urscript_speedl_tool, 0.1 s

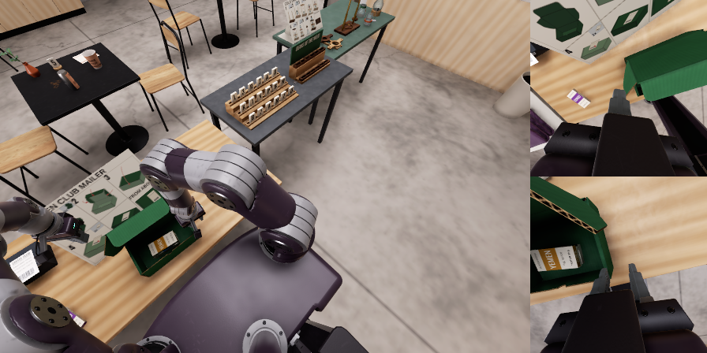R -287 856 302, -11 99 11, 77 2 63, 36. L -592 706 188, -1 100 1, 99 1 16, 0. Base. Camera 1758, 0 86 52, 100 0 0

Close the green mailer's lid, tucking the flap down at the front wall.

speedl(in_tool([0.027, 0.014, -0.016, -0.01, -0.25, 0.06]), a=5) # right
rq_move(157) # right
speedl(in_tool([-0.004, -0.020, 0.011, -0.04, -0.01, -0.19]), a=5) # left
rq_move(255) # left
set_base([0.000, 0.000, 0.00])
